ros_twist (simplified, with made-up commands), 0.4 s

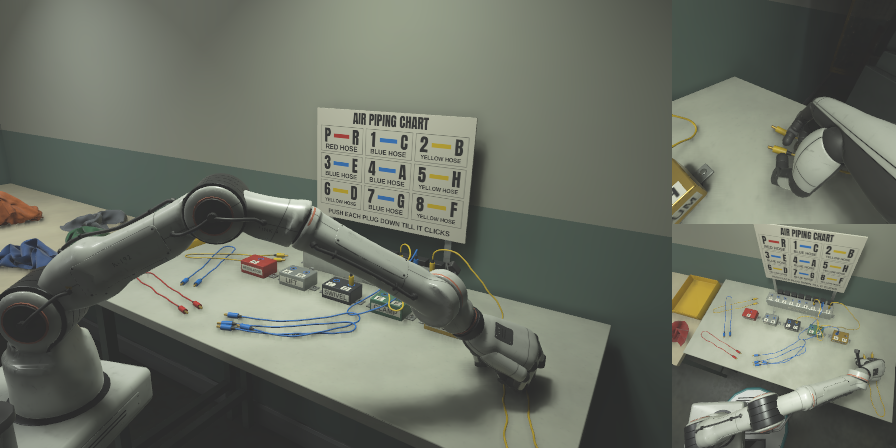R 388 -807 -1, 50 -5 -86, -7 -100 1, 6, tips 24 47 155, 25 87 157, 9 62 106, -14 57 94, -31 55 85. Base. Camera -573 -666 596, 93 22 -30, 23 -97 1

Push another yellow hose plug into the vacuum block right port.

twist: {linear: {x: 0.001, y: -0.001, z: -0.001}, angular: {x: 0.00, y: 0.00, z: 0.00}}
gripper: {position: 0.000}
thumb: {thumb_x: 0.000, thumb_y: 0.005, thumb_z: 0.000}
index: {index_x: 0.003, index_y: -0.011, index_z: 0.000}
middle: {middle_x: 0.000, middle_y: 0.000, middle_z: 0.000}
ring: {ring_x: 0.000, ring_y: 0.000, ring_z: 0.000}
little: {little_x: 0.000, little_y: 0.000, little_z: 0.000}
cmd_vel: {linear: {x: 0.000, y: 0.000}, angular: {z: 0.000}}
